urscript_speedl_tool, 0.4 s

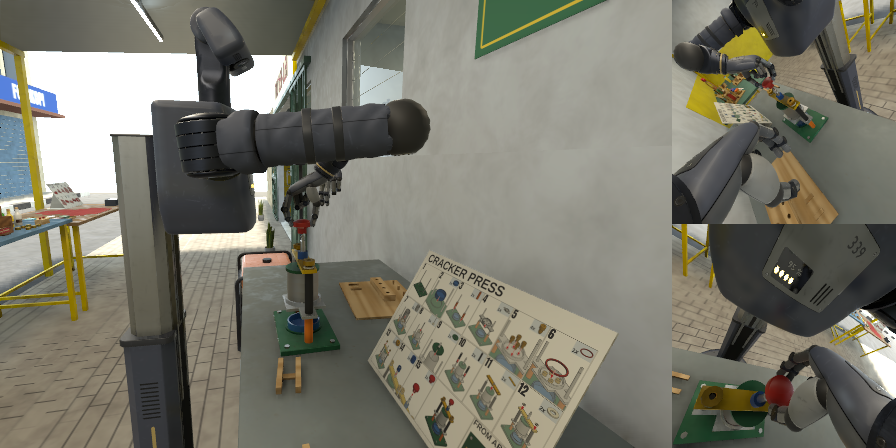R -89 154 904, 1 100 0, -99 1 14, 38, tips 15 19 124, 25 72 125, 6 73 125, -10 43 56, -22 42 51. L -34 135 1225, 0 100 0, 11 0 99, 41, tips 15 -19 124, 24 -75 125, 7 -75 125, -10 -40 66, -21 -39 60. Base. Camera 466, 0 17 98, 100 -1 0

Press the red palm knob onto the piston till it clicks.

speedl(in_tool([-0.002, -0.003, 0.023, -0.03, 0.01, 0.00]), a=5) # right
rq_move(193) # right
set_thumb([0.000, 0.000, 0.000]) # right
set_index([0.000, 0.000, 0.000]) # right
set_middle([0.000, 0.000, 0.000]) # right
set_ring([0.000, 0.000, 0.000]) # right
set_little([0.000, 0.000, 0.000]) # right
speedl(in_tool([0.000, 0.000, 0.000, 0.00, 0.00, 0.00]), a=5) # left
rq_move(147) # left
set_thumb([0.000, 0.000, 0.000]) # left
set_index([0.000, 0.000, 0.000]) # left
set_middle([0.000, 0.000, 0.000]) # left
set_ring([0.000, 0.000, 0.000]) # left
set_little([0.000, 0.000, 0.000]) # left
set_base([0.000, 0.000, 0.000])
